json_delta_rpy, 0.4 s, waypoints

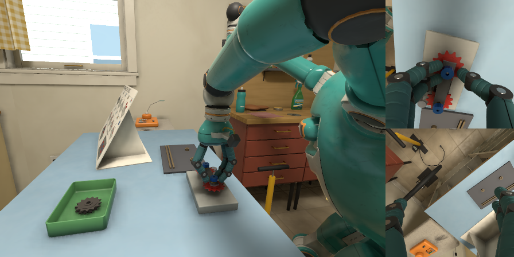R 478 -167 341, 0 0 -100, 0 100 0, 126, tips 0 -75 146, 12 74 147, -12 74 147. L 388 292 74, 1 1 -100, 69 72 1, 21, tips 0 19 145, 12 -19 147, -12 -18 147. Base. Camera 253 725 318, 40 -88 -26, -91 -42 3

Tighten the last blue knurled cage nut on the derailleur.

{"right": {"position": {"x": 0.0, "y": 0.0, "z": -0.2}}, "left": {"position": {"x": -0.1, "y": -0.3, "z": -0.4}, "rotation": {"roll": 0.0, "pitch": 0.1, "yaw": 0.2}, "grip": 0.09, "thumb": {"thumb_x": 0.0, "thumb_y": -5.0, "thumb_z": 0.0}, "index": {"index_x": 0.0, "index_y": 5.0, "index_z": 0.0}, "middle": {"middle_x": 0.0, "middle_y": 6.0, "middle_z": -1.0}}, "base": {"forward": -0.2, "left": 0.0, "turn_left": 0.0}}
